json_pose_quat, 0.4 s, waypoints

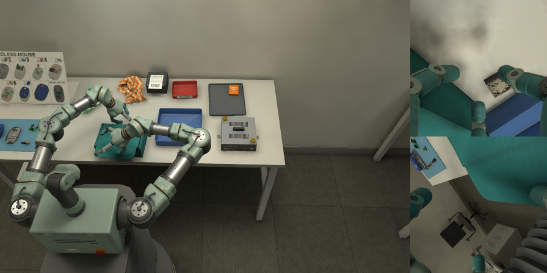R 429 24 155, 0 77 -64, -87 -32 -38, 118, tips 0 -65 147, 61 35 146, -57 33 147. L 673 -13 71, 15 -29 -94, 98 -7 18, 50, tips 0 33 147, 28 -16 147, -29 -17 146. Base. Camera -455 -471 1413, 60 2 -80, 2 -100 -1
{"right": {"position": [0.429, 0.024, 0.155], "rotation": [0.367, -0.784, 0.454, 0.210], "gripper": 0.118, "thumb": [0.000, -0.065, 0.147], "index": [0.061, 0.035, 0.146], "middle": [-0.057, 0.033, 0.147]}, "left": {"position": [0.673, -0.013, 0.071], "rotation": [0.162, 0.730, 0.663, -0.044], "gripper": 0.050, "thumb": [0.000, 0.033, 0.147], "index": [0.028, -0.016, 0.147], "middle": [-0.029, -0.017, 0.146]}, "base": [0.000, 0.000, 0.000]}

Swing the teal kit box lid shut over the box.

{"right": {"position": [0.429, 0.025, 0.153], "rotation": [0.367, -0.784, 0.455, 0.209], "gripper": 0.117, "index": [0.059, 0.035, 0.147]}, "left": {"position": [0.671, -0.013, 0.070], "rotation": [0.163, 0.729, 0.663, -0.043], "index": [0.029, -0.016, 0.147]}}
